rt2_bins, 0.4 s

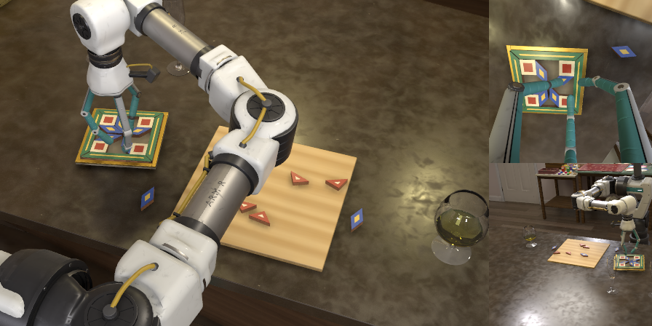R 561 114 878, 1 1 -100, -99 15 -1, 32, tips 0 -22 200, 19 12 199, -19 11 200. Base. Camera -238 -502 1820, 64 28 -72, 40 -92 0

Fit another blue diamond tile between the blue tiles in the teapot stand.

0 89 77 124 129 128 95 209 128 128 128 128 128 128 128 128 128 128 128 128
